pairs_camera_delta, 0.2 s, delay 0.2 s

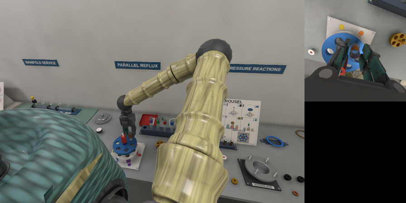R -139 202 890, 4 85 53, 98 7 -19, 33. Base. Camera 789, -4 -84 -54

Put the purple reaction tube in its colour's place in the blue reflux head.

position x=+1 y=-30 z=-16 rotation rx=+0.0 ry=+0.0 rz=-0.1
